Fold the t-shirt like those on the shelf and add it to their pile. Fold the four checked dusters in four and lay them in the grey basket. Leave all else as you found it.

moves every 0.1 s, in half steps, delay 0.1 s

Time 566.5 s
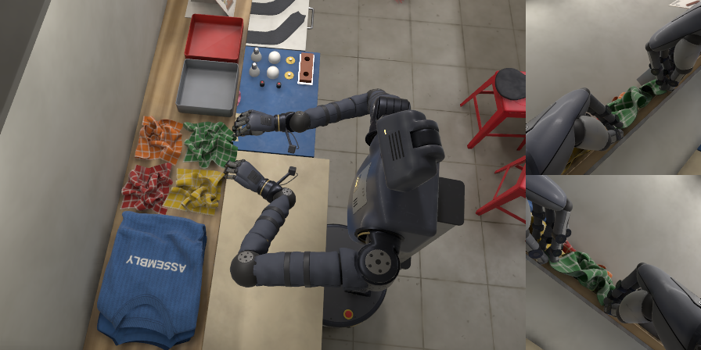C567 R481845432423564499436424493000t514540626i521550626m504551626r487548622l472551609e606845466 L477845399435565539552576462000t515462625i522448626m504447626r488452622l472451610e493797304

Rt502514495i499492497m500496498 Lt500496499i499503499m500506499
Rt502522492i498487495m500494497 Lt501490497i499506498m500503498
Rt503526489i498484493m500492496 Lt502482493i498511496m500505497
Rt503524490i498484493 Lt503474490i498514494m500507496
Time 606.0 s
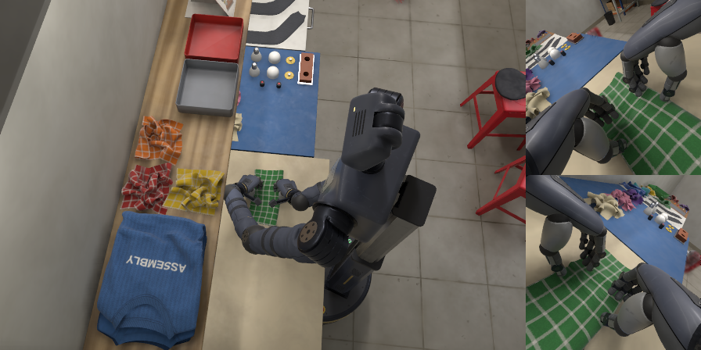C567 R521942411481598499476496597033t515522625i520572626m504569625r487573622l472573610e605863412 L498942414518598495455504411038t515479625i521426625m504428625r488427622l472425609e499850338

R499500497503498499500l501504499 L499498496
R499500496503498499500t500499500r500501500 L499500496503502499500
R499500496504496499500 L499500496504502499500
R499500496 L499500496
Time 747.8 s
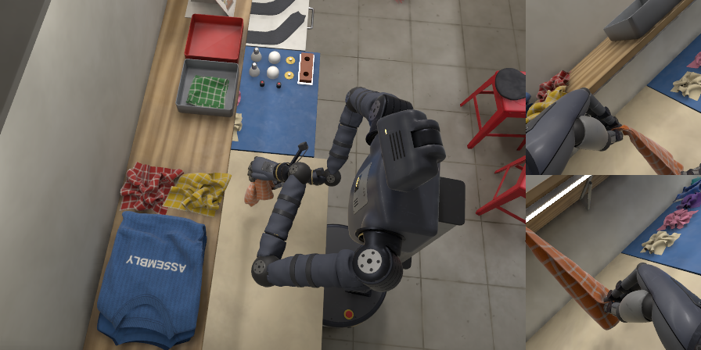C567 R517907408421531447444500583000t515541625i521552626m504548626r488547621l472549610e590844467 L500857401479597514590524464000t513463626i519451625m505453624r487453622l473451609e507827309

R494494519510484495500e487470532 L496506492501500503500
R493494521511480493500 L494506492
R493494521511478493500 L495506490504500501500
R492492523513476494500 L496506488
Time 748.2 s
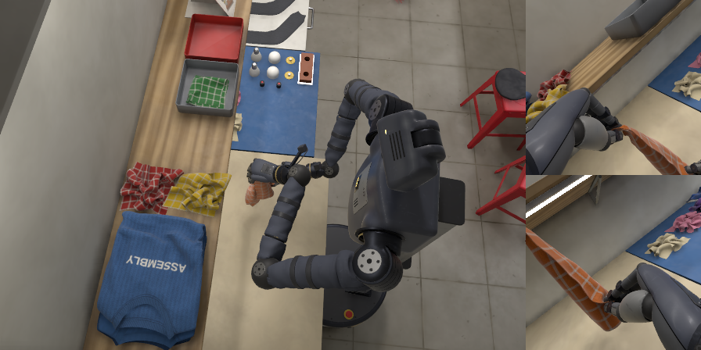C567 R516906411429538441435497576000t515541625i521552626m504548626r488547621l472549610e588838473 L499859400478597515590525464000t513463626i519451625m505453624r487453622l473451609e507828307

R492490525515476494500 L496506488503500503500
R490490524515476494500 L495506490
R490492524516474495500 L495508490503502503500
R489492526516474495500 L494508487
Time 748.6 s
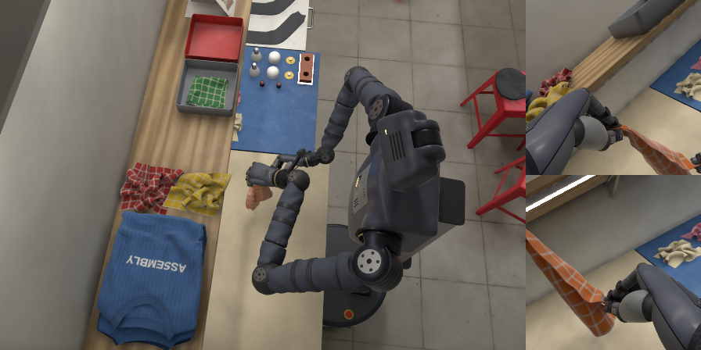C567 R514905416442547433422493562000t515542625i521552626m504548626r488547621l472549610e587829480 L498860398477596517589528465000t513463626i519451625m505453624r487453622l473451609e508829303

R490488524518476498500 L494508487504500501500
R488488521517478499500 L496508488504500501500
R488488523517478499500 L496508488503500503500
R488486523517478499500 L495508490
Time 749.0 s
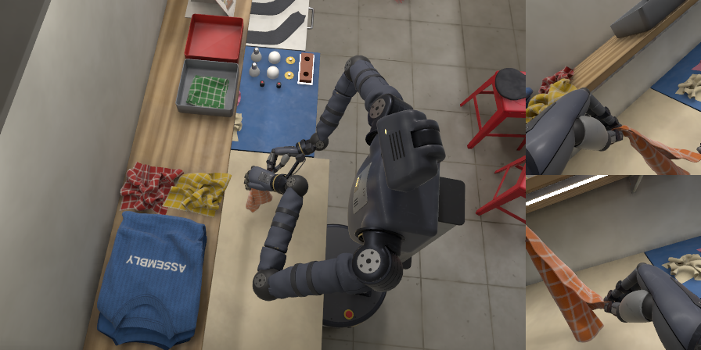C567 R512903421456558431412488546000t515542625i521552626m504548626r488547621l472549610e586821485 L496862395476595520589530465000t513463626i519451625m505453624r487453622l473451609e508830298

R487482525519478500500 L495508490501500503500
R485480525519480500500 L495508490503500503500
R485478525518480502500 L496508492
R485476525520478505500 L496506492501502503500
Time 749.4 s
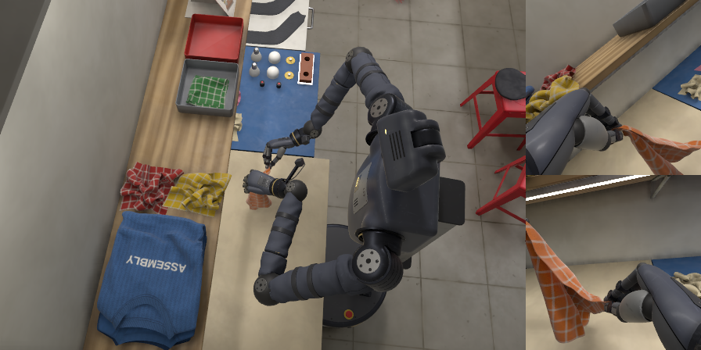C567 R510900427468567433406483529000t515542625i521552626m504548626r488547621l472549610e586814488 L495864393474594521588533466000t513463626i519451625m505453624r487453622l473451609e509830295

R485476525520480505500 L497506490503502503500e500496487
R484476522520482505500 L497508490e500496487
R485474520519482506500 L496508492501500503500
R485472518518482508500 L497510490501500503500
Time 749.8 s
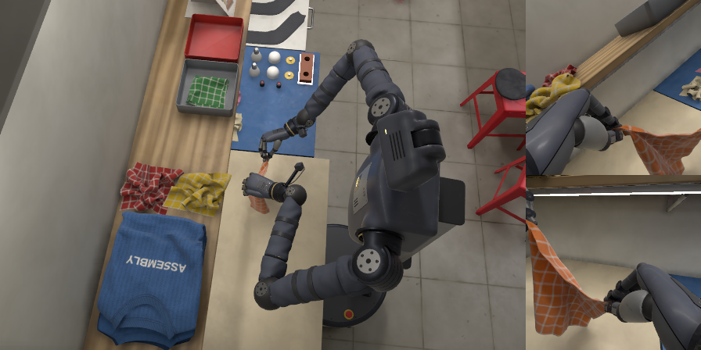C567 R507895432475576440403477511000t515542625i521552626m504548626r488547621l472549610e586808491 L494865391472593523587535465000t513463626i519451625m505453624r487453622l473451609e509830292

R487472514516484508500 L497508490503500503500
R488474511516486508500 L496506492503500503500
R489474509516488508500 L498508493
R489472507516488508500 L496508492501500503500
